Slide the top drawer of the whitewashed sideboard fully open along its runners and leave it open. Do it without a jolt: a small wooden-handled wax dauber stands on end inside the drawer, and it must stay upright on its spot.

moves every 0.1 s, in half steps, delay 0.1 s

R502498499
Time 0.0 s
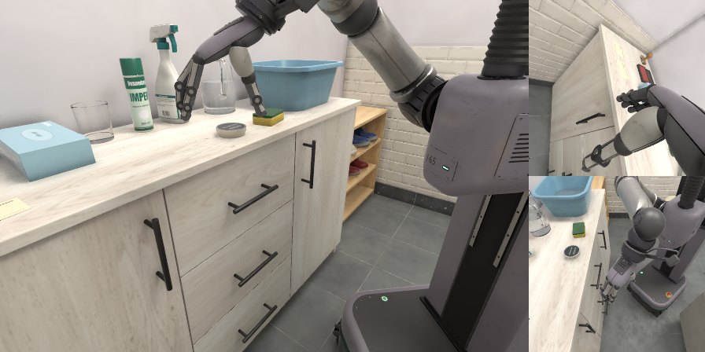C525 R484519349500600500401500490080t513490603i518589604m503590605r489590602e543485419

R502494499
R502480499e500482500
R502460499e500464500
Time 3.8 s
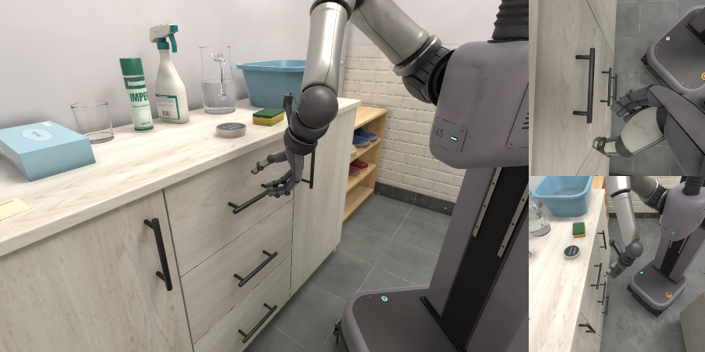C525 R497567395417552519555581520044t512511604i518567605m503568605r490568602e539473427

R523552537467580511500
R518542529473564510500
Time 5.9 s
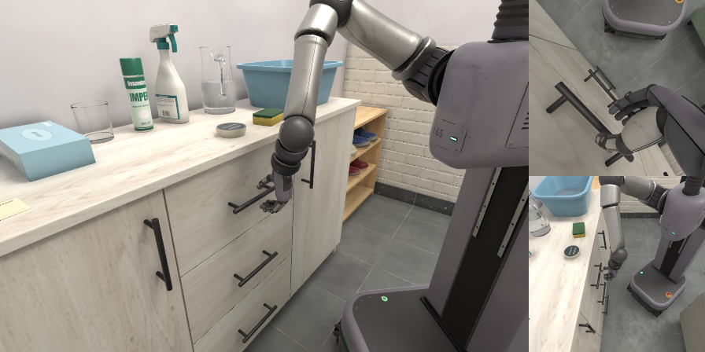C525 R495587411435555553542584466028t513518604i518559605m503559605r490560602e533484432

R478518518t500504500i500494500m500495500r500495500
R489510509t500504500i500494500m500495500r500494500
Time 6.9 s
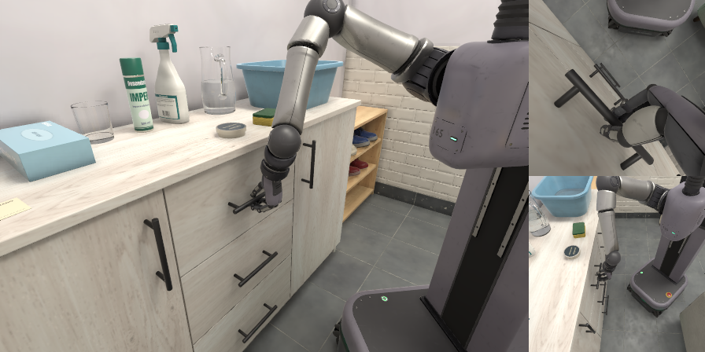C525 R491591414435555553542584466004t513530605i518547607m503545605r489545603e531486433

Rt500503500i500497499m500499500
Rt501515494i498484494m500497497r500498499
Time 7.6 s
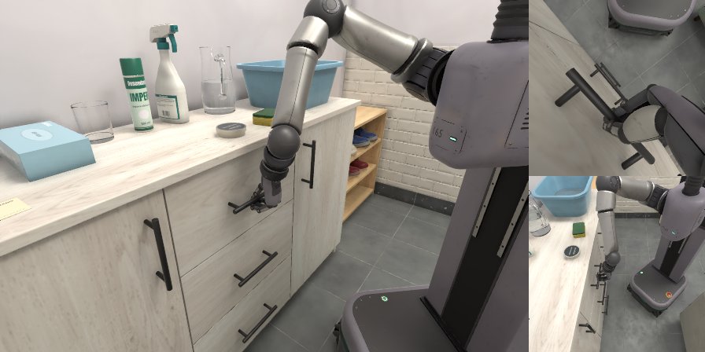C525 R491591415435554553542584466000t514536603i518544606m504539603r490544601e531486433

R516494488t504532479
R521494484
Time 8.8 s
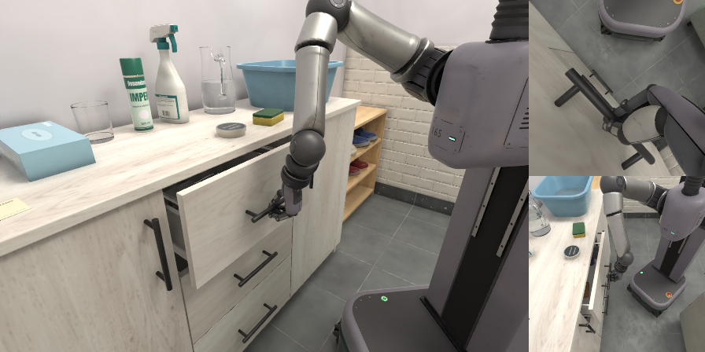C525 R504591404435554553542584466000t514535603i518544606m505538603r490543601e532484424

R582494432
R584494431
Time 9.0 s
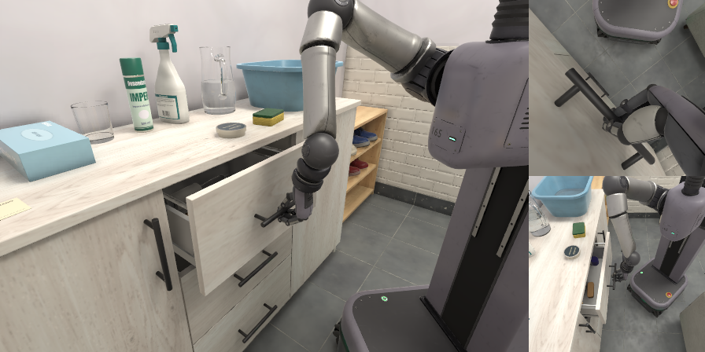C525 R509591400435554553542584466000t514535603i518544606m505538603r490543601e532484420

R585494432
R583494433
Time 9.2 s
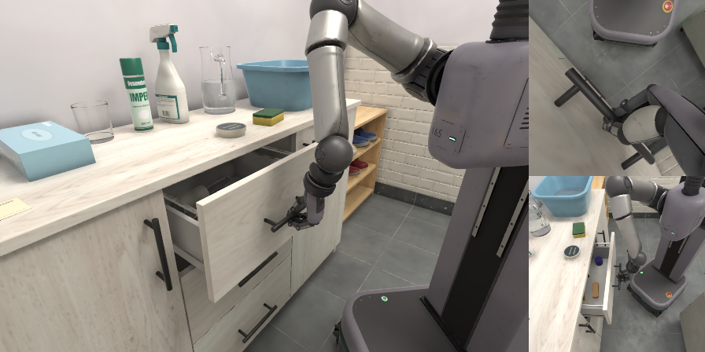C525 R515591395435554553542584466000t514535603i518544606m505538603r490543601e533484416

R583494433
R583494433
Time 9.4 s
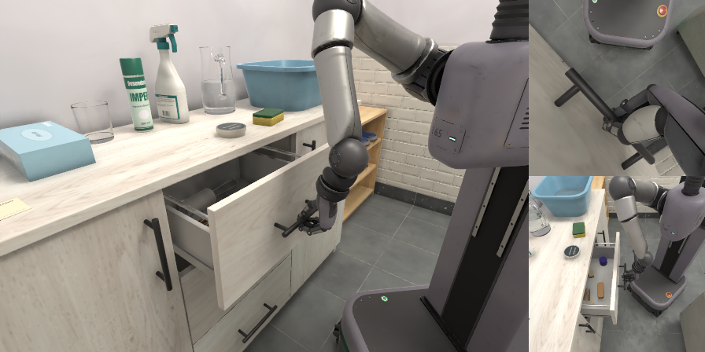C525 R520591391435554553542584466000t514535603i518544606m505538603r490543601e534484412

R585494432
R585494432
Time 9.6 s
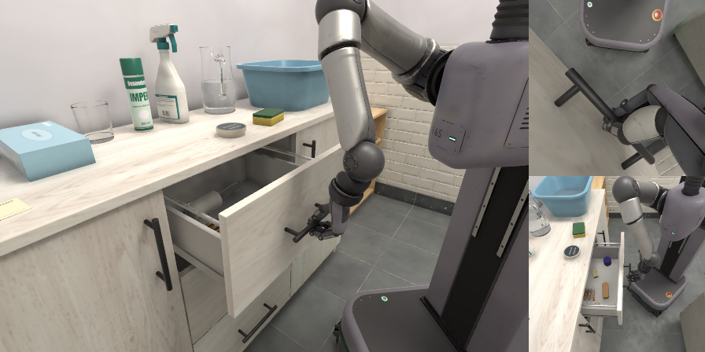C525 R526591386435554553542584466000t514535603i518544606m505538603r490543601e535485408

R585494432e505524452
R583494433e493542467
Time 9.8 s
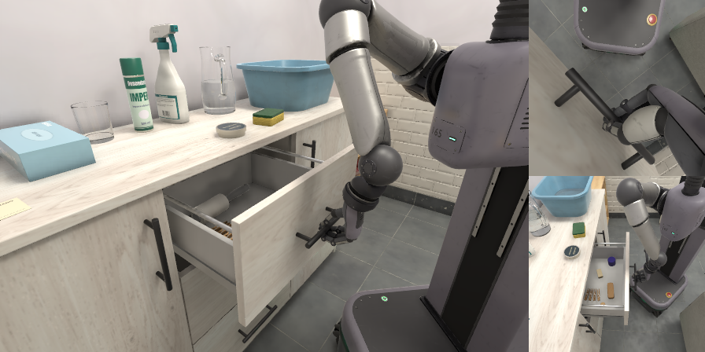C525 R531591382435554553542584466000t514535603i518544606m505538603r490543601e536486403

R578494437e485554476
R573494443e486556478
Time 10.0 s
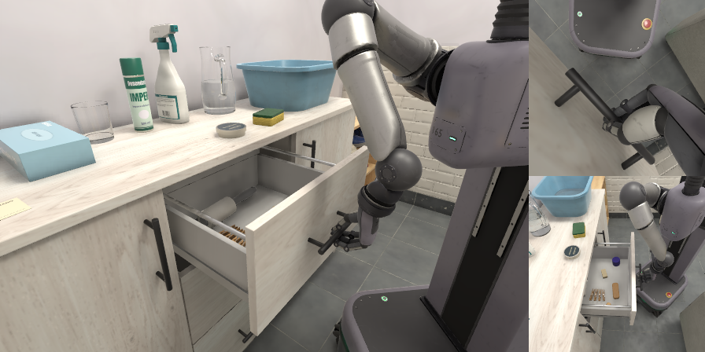C525 R537591377435554553542584466000t514535603i518544606m505538603r490543601e536488400

R567494448499498498500e481566488
R557494455t503533479m499493495r500497499e469590508
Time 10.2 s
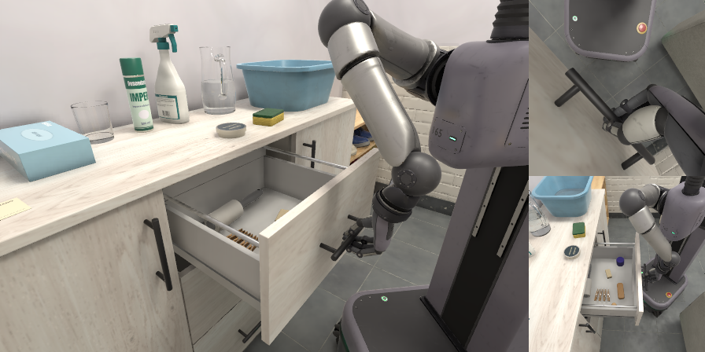C525 R542591373435554553542584466000t514535603i518544606m505538603r490543601e534493399

R546494464e468598517
R533494474e476586518
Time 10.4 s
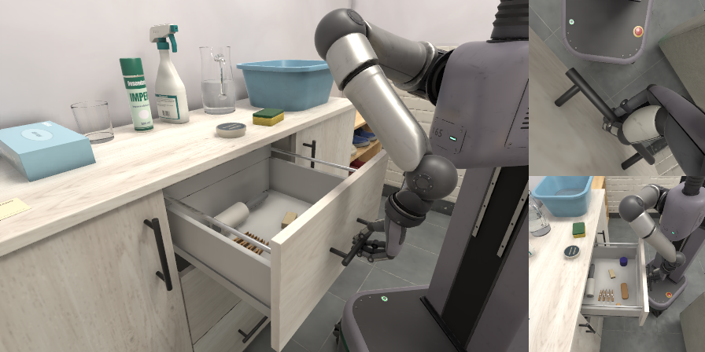C525 R546591370435554553542584466000t514535603i518544606m505538603r490543601e532499399

R524494482m500492494r500496498e486558511
hold
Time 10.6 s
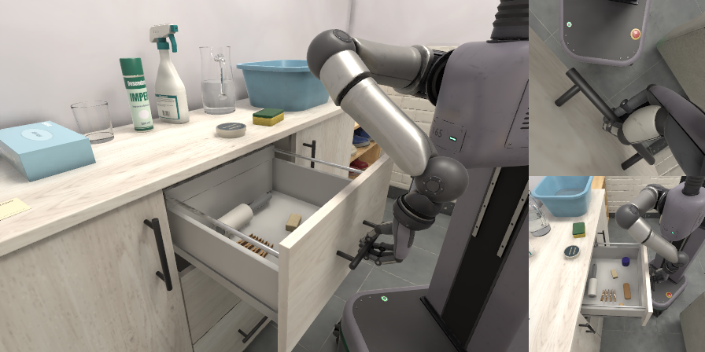C525 R548591368435554553542584466000t514535603i518543606m504538603r490543602e529509402

R517494489500500500500
hold
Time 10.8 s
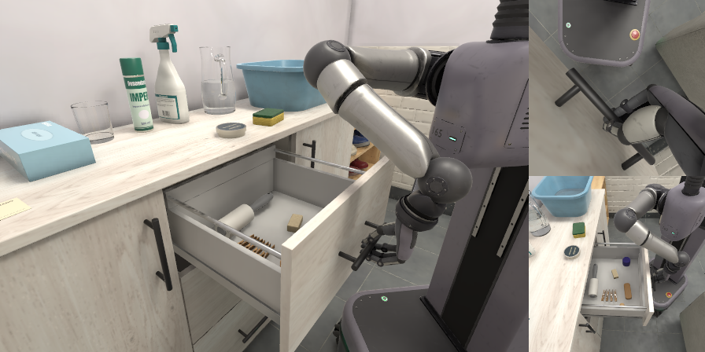C525 R548591368435554553542584466000t513535603i518544606m504538603r489543601e529510402

hold
hold
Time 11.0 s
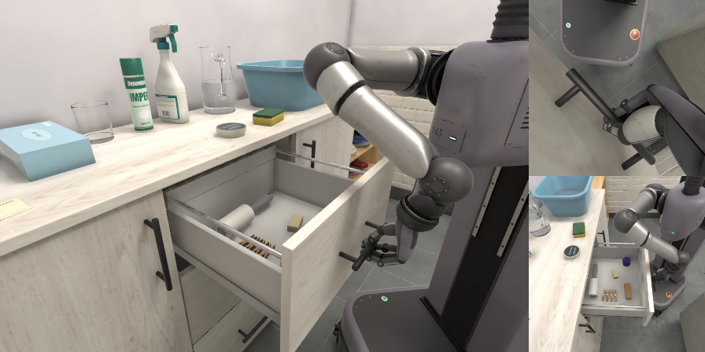C525 R549591368435554553542584466000t513535603i518543606m504538603r489543601e529510402

R514494489
R518494487e501520494
R523494483t503532480m501491494e497528499
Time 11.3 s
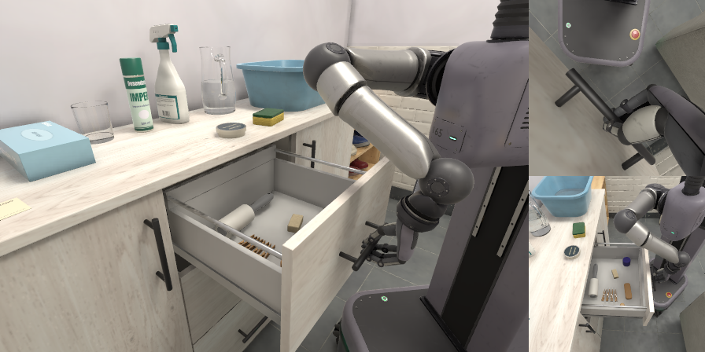C525 R549591368435554553542584466000t513535603i518543606m504538603r489542601e529510402

R524494482e497536499
R526494481e500538496
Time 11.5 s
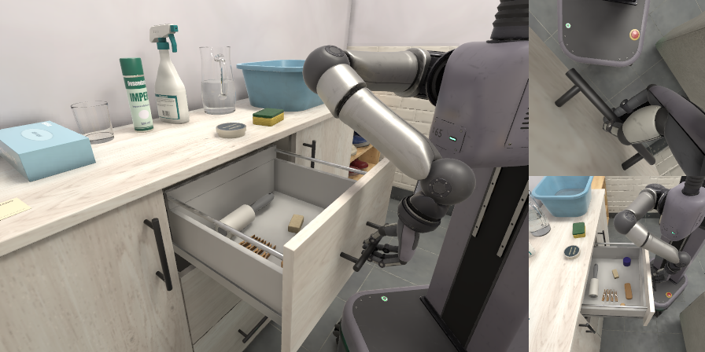C525 R549591367435554553542584466000t513535603i518543606m504538602r489542601e528512402

R526494481e501536494
R526494481e503540493
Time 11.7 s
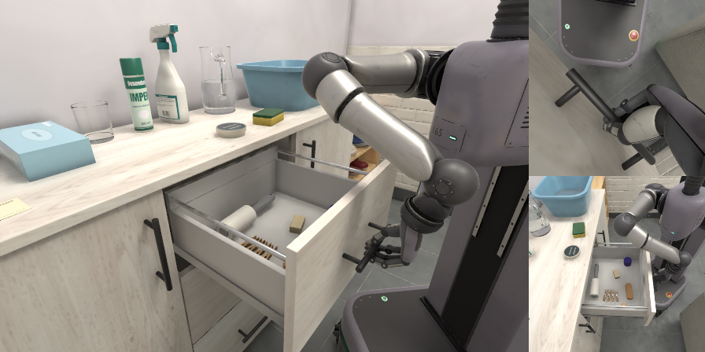C525 R550591367435554553542584466000t513535603i518543606m504538603r489542601e528515402

R525494480e503536493
R502498499500500500500t506535477m501494496e498492501
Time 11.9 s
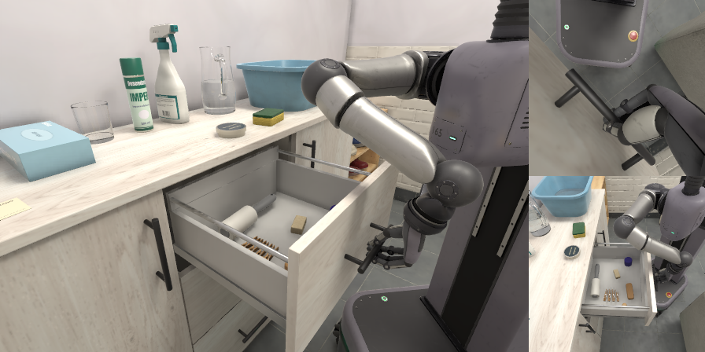C525 R551591366435554554542584466000t513534603i518543606m504537603r489542601e528518403

R502496499e499480498
R502494499500498500500
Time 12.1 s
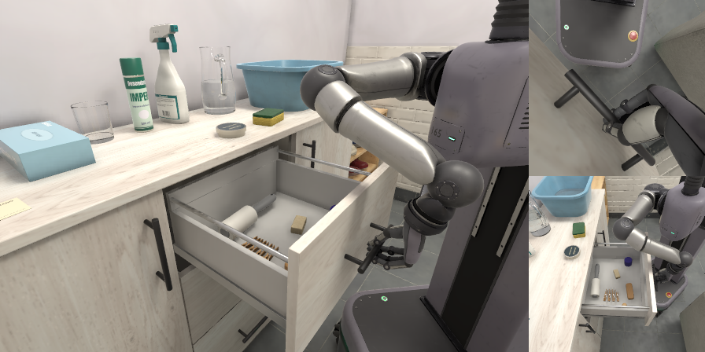C525 R551591366435554554542584466000t513534603i518542605m503537603r489542601e528520403

hold
Rt505534478
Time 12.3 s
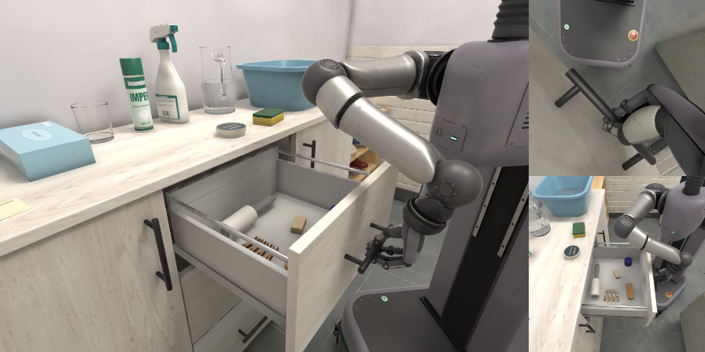C525 R551591366435553554541585466000t513535603i518543606m503537602r489542601e528518403

R505496497
R505494497t503525487i498481491m501496498
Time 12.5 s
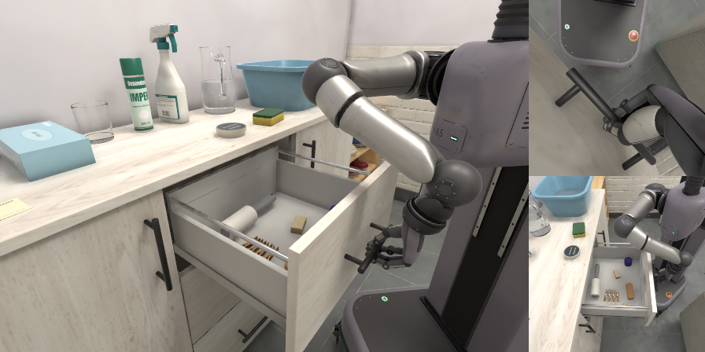C525 R551591366435554554542584466000t513536603i518543606m503537602r489542601e528517403

R507492496497498499500t501508497i499494498m500499499r500499500
Rt500499500i500501500m500501500r500501500
R508492495t500498500i500501500m500502500r500502500
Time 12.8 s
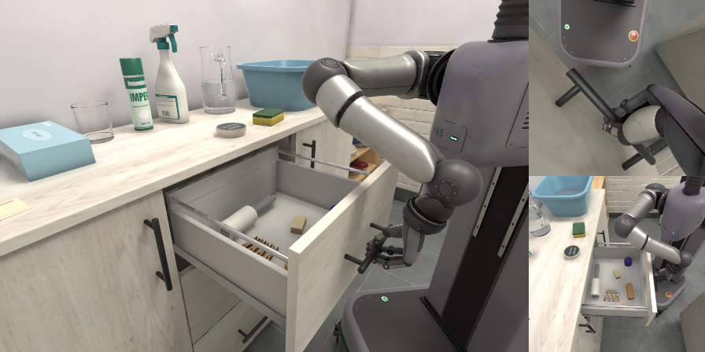C525 R551591366435554553542584466000t513535603i518545606m502538603r489543602e528517403

R508492495t500497500i500503500m500502499r500503500
R508492495t500496500i500504500m499504500r500504499
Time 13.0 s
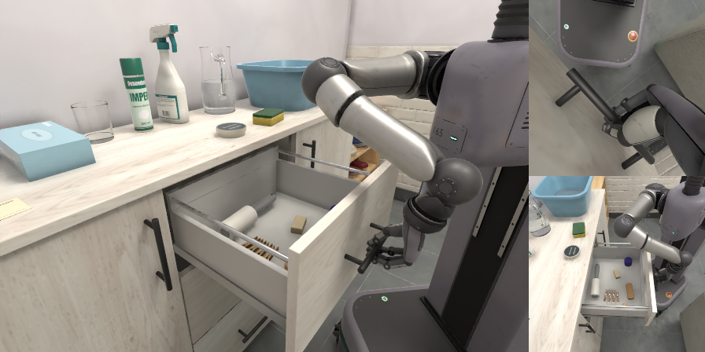C525 R551590366435554553542584466000t513533603i518547607m502541604r489545602e528517403

R510492494500500500500t500485501i500514498m498517500r500512500
R512490493t500478501i500520498m499528499r500522499
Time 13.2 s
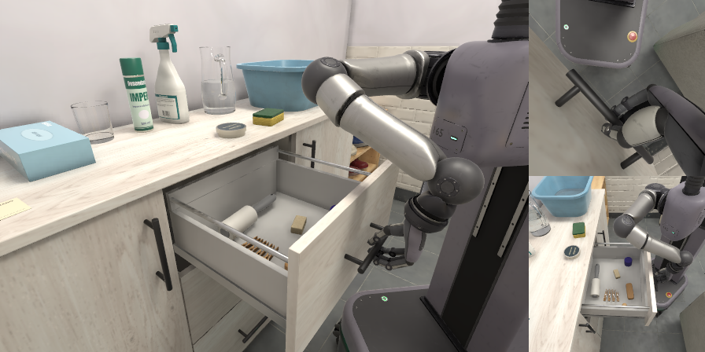C525 R551590366435554553542584466004t513531603i518549606m501544605r489548602e528517403

R514488489t500479501i500519499m502528498r501525498e502506492
R518482484t499488500m502515500r500513500e503526493
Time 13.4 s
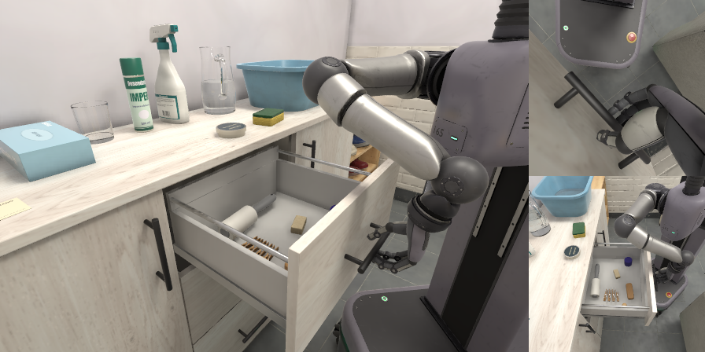C525 R552589365435554553542584466033t513517604i518562605m500562604r489562602e528517402

R525476480m502504501r501504500e504550495
R532464475i500501500m501498502r500499501e508560490
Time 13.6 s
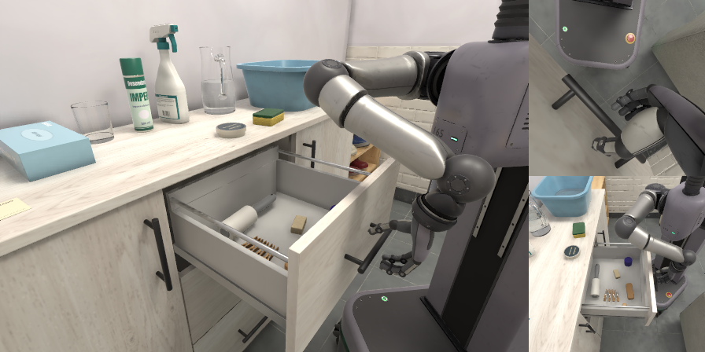C525 R554588364435554553542584466049t513509604i518569605m502572604r489572601e528518402

R535454473e511566488
R533450474e515560483
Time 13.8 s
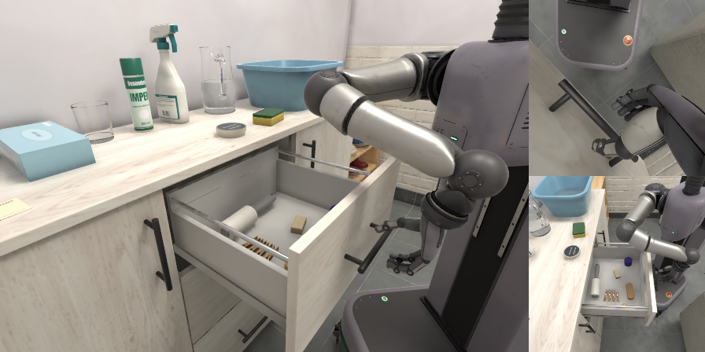C525 R556585362435554553542584466049t512509604i518570605m503571605r489571602e529523401

R529450475e517556482
R525458480e515544483
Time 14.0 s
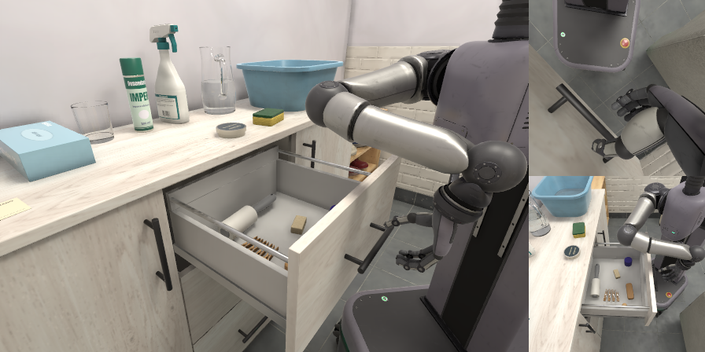C525 R559581360435554553542584466048t512509604i518570605m503570605r489571602e530528400

R518468484e515534483
R511480491
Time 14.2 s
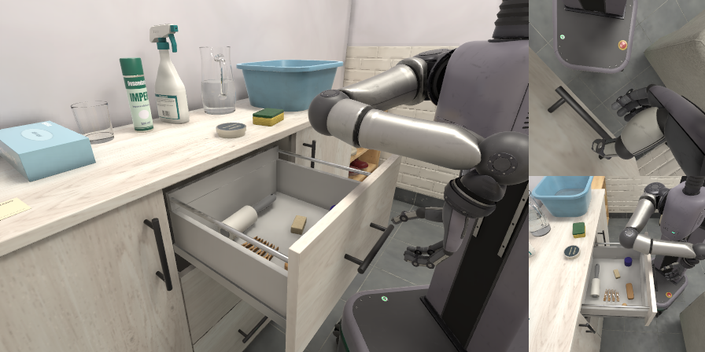C525 R561578358435554553542584466048t512509604i518570605m503570605r489571602e531532399

hold
hold
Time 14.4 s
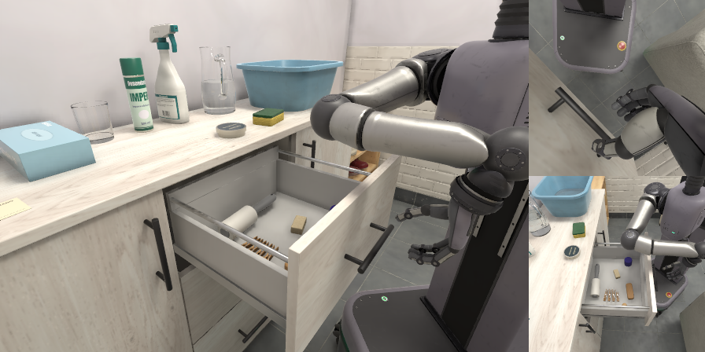C525 R562576357435554553542584466048t512509604i518570605m503570605r489571602e532534398

hold
hold
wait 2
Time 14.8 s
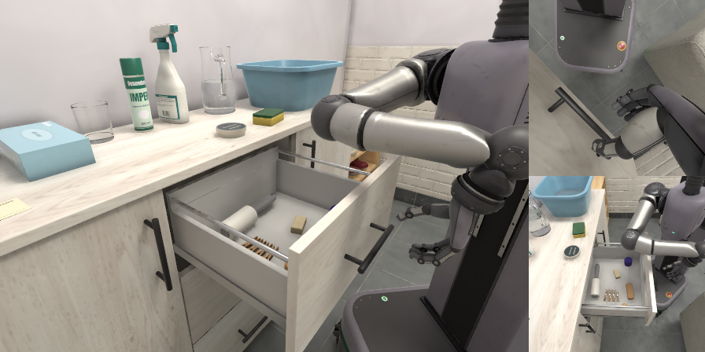C525 R562576357435554553542584466048t512509604i518570605m503570605r489571602e532534397

hold
hold
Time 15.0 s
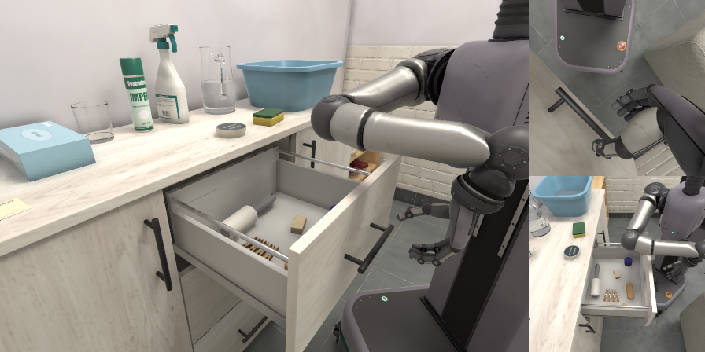C525 R562576357435554553542584466048t512509604i518570605m503570605r489571602e532534397

hold
hold
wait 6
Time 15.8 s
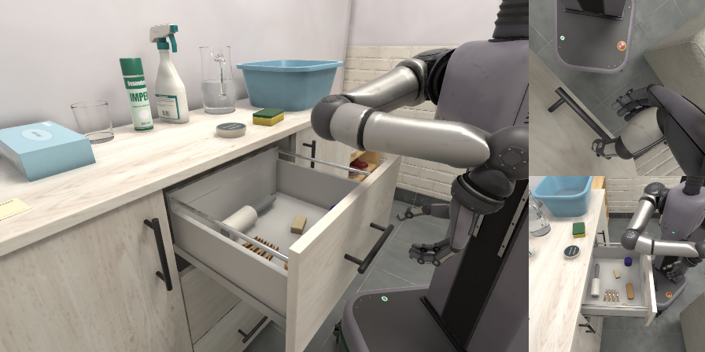C525 R562576357435554553542584466048t512509604i518570605m503570605r489571602e532534397

done
